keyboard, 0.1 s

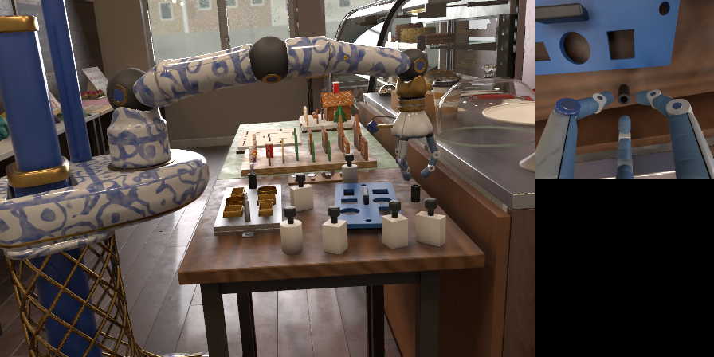R 323 337 1146, 2 100 0, 67 -2 74, 37, tips 0 -26 147, 23 13 147, -23 13 147. Base. Camera 411, -2 27 96, 100 7 0

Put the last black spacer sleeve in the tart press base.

> d2 f1 s1
